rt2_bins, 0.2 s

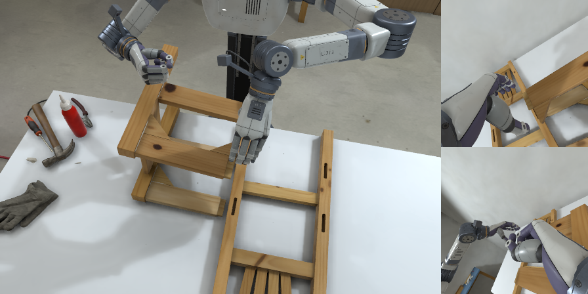R 494 -102 1238, -12 99 -4, 99 12 -1, 0, tips 35 65 102, 21 42 63, 5 40 64, -10 38 59, -22 37 54. L 635 89 1160, -2 -16 -99, -100 0 2, 84, tips 15 3 124, 21 -96 125, 4 -97 126, -13 -97 121, -27 -94 107. Base. Camera 1133 150 1887, -54 -12 -83, -22 98 0

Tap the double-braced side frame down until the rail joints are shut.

0 127 128 80 128 128 128 255 128 128 128 128 128 128 128 128 128 128 128 128 128 128 128 128 128 128 128 128 128 32 128 128 128 128 128 128 128 128 128 128 128 128 128 128 128 128 128 128
